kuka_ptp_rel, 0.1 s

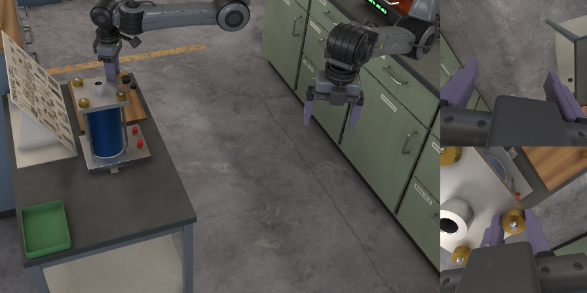R joints 1 9 74 86 19 -95 -3, 129 -679 267, 0 1 -100, -100 0 0, 32. L joints 24 -12 -38 88 12 -115 28, 461 -55 432, 0 0 -100, 0 -100 0, 94. Torso joints 686. Base. Camera 1428 -233 1191, -74 -6 -67, -11 99 4

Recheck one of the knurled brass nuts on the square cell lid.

R: PTP_REL {A1 -0.07, A2 -0.02, A3 -0.30, A4 0.02, A5 1.22, A6 0.06, A7 1.63}
R: GRIP(19.1)
